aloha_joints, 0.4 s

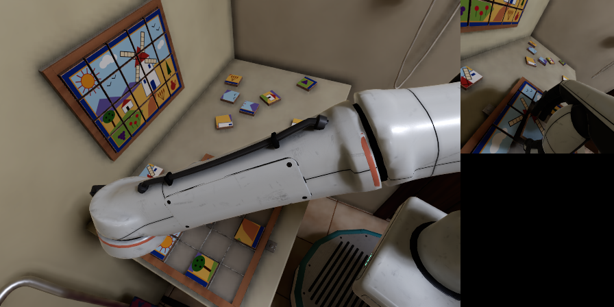R joints -45 30 86 -64 103 96, 545 301 895, 1 0 -100, 28 -96 0, 50, tips 21 33 176, 34 103 178, 9 104 177, -14 61 79, -31 60 72. Torso joints 421. Base. Camera 291 413 1437, 46 -39 -79, -72 -69 -8
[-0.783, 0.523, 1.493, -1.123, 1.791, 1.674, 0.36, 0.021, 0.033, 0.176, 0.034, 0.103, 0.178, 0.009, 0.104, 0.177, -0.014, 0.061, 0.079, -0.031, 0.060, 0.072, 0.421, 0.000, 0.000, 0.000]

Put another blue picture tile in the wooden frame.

[-0.782, 0.533, 1.482, -1.119, 1.807, 1.672, 0.25, 0.023, 0.050, 0.173, 0.033, 0.094, 0.176, 0.008, 0.099, 0.176, -0.015, 0.061, 0.079, -0.030, 0.059, 0.072, 0.421, 0.000, 0.000, 0.000]
